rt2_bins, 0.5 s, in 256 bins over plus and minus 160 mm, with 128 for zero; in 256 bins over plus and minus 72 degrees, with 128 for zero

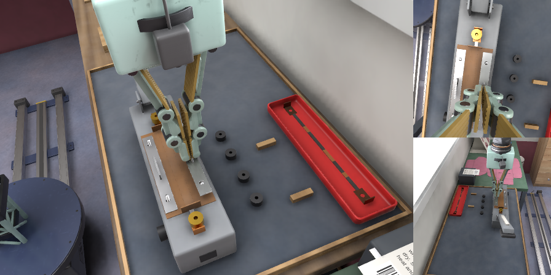R 608 -449 893, -1 0 -100, 100 1 -1, 2. Camera 562 -781 1245, 16 67 -72, 94 -34 -11

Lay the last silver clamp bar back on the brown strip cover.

0 128 128 120 128 128 128 255
